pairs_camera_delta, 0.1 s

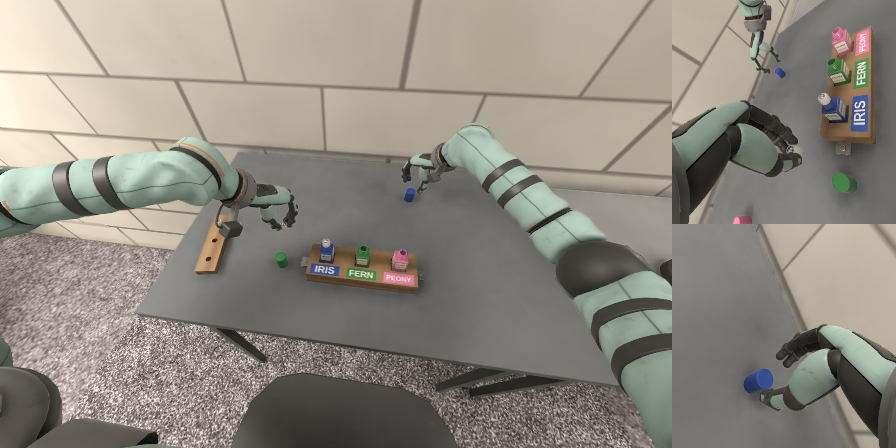R 214 -110 676, 1 62 79, -47 -69 55, 39, tips 12 13 104, 20 65 105, 6 65 105. L -108 -2 502, 1 62 79, -78 50 -38, 8, tips 13 -28 104, 20 -49 105, 6 -49 105. Base. Head 8 45. Camera 525, -1 -62 -78

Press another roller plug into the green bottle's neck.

R: position x=+0 y=+1 z=+0 thumb thumb_x=+0 thumb_y=+0 thumb_z=+0 index index_x=+0 index_y=+0 index_z=+0 middle middle_x=+0 middle_y=+0 middle_z=+0 | L: position x=+52 y=+0 z=-16 rotation rx=+0.0 ry=+2.3 rz=+2.0 grip=-8 thumb thumb_x=+2 thumb_y=-13 thumb_z=-4 index index_x=-2 index_y=+7 index_z=-2 middle middle_x=-1 middle_y=+8 middle_z=-3 | base forward=+0 left=+0 turn_left=+0.0
